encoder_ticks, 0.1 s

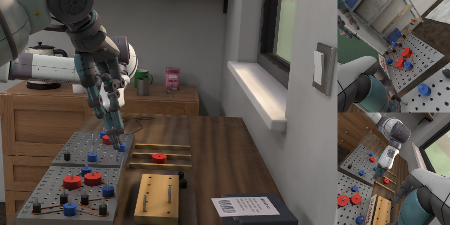R joints -26 102 88 105 122 -76 -47, 650 -386 242, 21 -2 -98, 27 96 4, 32, tips 21 22 153, 21 95 155, 8 54 92. L joints 117 25 -69 112 81 -68 -8, 646 -154 87, 20 -3 -98, -2 100 -4, 1, tips 21 -44 153, 24 -75 154, 9 -55 79. Torso joints 270. Camera 770 -1279 463, 1 97 -25, 100 0 4
1750,3211,3047,3248,3439,1185,1515,32,21,22,153,21,95,155,8,54,92,3380,2333,1259,3318,2967,1270,1959,1,21,-44,153,24,-75,154,9,-55,79,270

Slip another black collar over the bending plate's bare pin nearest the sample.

1750,3210,3047,3248,3439,1185,1515,32,21,22,153,21,94,155,8,54,93,3373,2334,1256,3319,2961,1273,1958,0,22,-50,152,25,-69,153,9,-55,79,270
